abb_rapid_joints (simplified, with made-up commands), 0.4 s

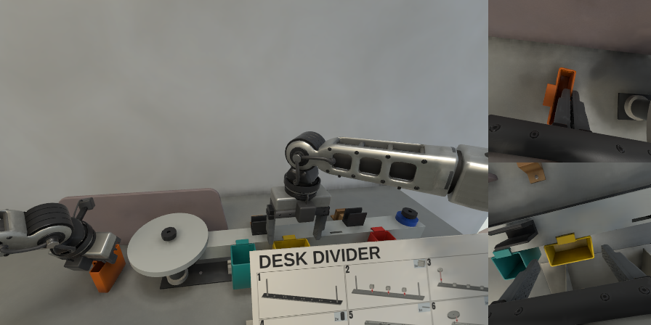R joints 96 20 -98 81 -83 85 47, 495 -67 911, 0 0 -100, 22 -98 0, 99. L joints 101 76 -123 109 -115 49 49, 459 382 823, 42 3 -91, 8 -100 0, 2. Torso joints 363. Base. Head 6 26. Camera 131 9 1268, 89 9 -44, 10 -99 0
T_ROB_R: MoveAbsJ [96.0,20.1,-98.3,80.9,-83.3,84.7,47.3], v10, fine, tool0;
T_ROB_R: g_MoveTo 98.6;
T_ROB_L: MoveAbsJ [101.0,75.8,-123.4,109.5,-115.5,49.5,49.5], v10, fine, tool0;
T_ROB_L: g_MoveTo 1.9;
Set_torso [363.2];
Set_base [0.0,0.0,0.0];
Set_head [5.9,26.0];

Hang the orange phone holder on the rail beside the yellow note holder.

T_ROB_L: MoveAbsJ [103.6,77.3,-121.2,111.1,-112.7,53.6,47.1], v80, fine, tool0;
T_ROB_L: g_MoveTo 3.5;
Set_base [-0.2,0.0,0.0];
Set_head [5.8,26.0];
